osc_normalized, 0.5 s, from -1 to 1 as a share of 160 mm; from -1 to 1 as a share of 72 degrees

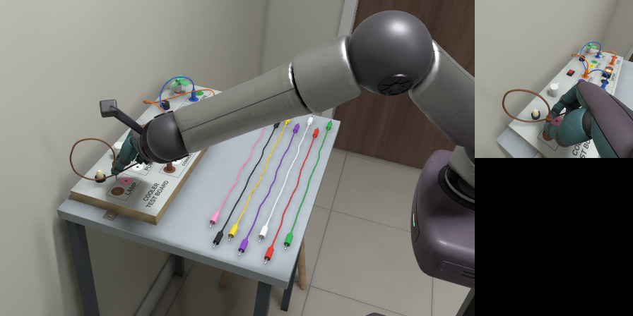R 715 130 914, 53 14 -83, 26 -96 1, 1, tips 15 34 124, 16 57 126, 7 45 65, -10 42 58, -22 41 53. Base. Camera 288 787 1534, 22 -76 -61, -94 -32 7

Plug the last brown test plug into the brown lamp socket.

[-0.002, 0.006, -0.085, 0.000, 0.000, 0.000, 1.00, 0.000, 0.000, 0.000, 0.000, 0.000, 0.000, 0.000, 0.000, 0.000, 0.000, 0.000, 0.000, 0.000, 0.000, 0.000, 0.000, 0.000, 0.000]
